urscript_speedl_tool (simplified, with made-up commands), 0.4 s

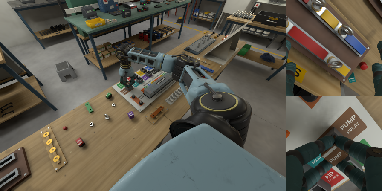R -98 504 512, -1 100 1, -100 -1 -1, 0, tips 19 -7 130, 19 8 130, -19 10 130, -19 -10 130. L -481 364 -155, 0 100 0, 4 0 100, 112, tips 19 66 131, 19 -66 131, -19 -66 131, -19 66 131. Base. Head -45 51. Camera 1447, 0 78 63, 100 0 0

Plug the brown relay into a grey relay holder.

right: speedl(in_tool([0.002, -0.001, 0.046, 0.00, 0.00, 0.00]), a=5)
right: rq_move(255)
right: set_thumb([0.002, 0.003, -0.003])
right: set_index([-0.003, -0.002, -0.005])
right: set_middle([0.000, 0.000, 0.000])
right: set_ring([0.000, 0.000, 0.000])
left: speedl(in_tool([0.000, -0.003, 0.000, 0.00, 0.00, 0.00]), a=5)
left: rq_move(0)
left: set_thumb([0.000, 0.000, 0.000])
left: set_index([0.000, 0.000, 0.000])
left: set_middle([0.000, 0.000, 0.000])
left: set_ring([0.000, 0.000, 0.000])
set_base([0.000, 0.000, 0.000])
set_head([0.00, 0.00])
